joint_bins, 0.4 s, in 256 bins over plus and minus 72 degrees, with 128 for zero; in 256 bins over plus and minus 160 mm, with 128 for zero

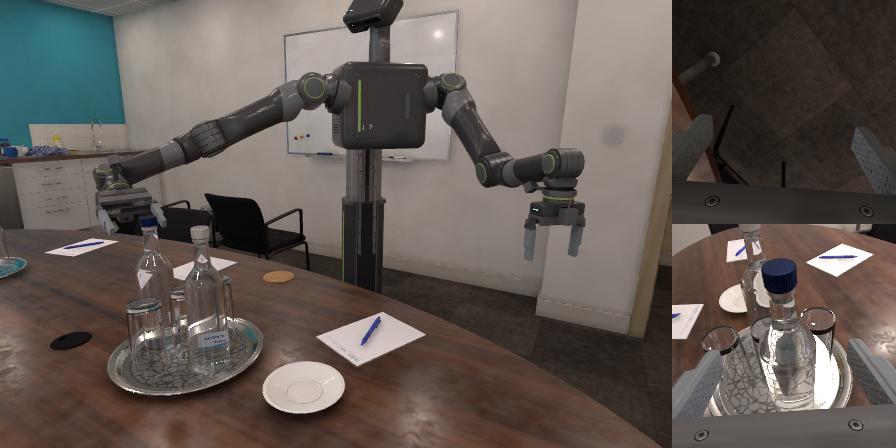R joints 10 65 27 138 -78 77, 453 -698 262, 80 44 -41, 48 -87 0, 98. L joints 45 9 59 11 -103 6, 641 233 186, 0 0 -100, 0 100 0, 110. Torso joints 805. Camera 1416 -462 481, -95 22 -24, 22 97 0

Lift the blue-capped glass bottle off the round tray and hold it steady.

128 128 128 128 128 128 227 128 128 128 128 128 128 255 99
